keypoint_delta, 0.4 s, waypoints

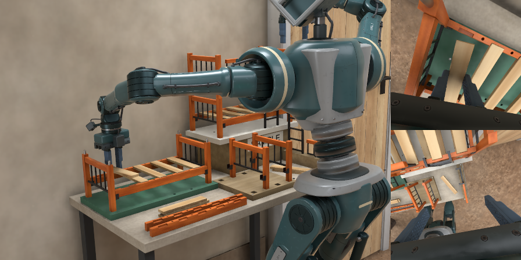R 371 124 1973, 0 100 -1, 80 0 60, 110. L -284 496 1608, 0 100 0, 67 0 74, 29. Base. Camera 1406, -1 23 97, 100 4 0

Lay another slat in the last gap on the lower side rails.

R500500499500500502500500502 L480519507496501488502501513 B500500500
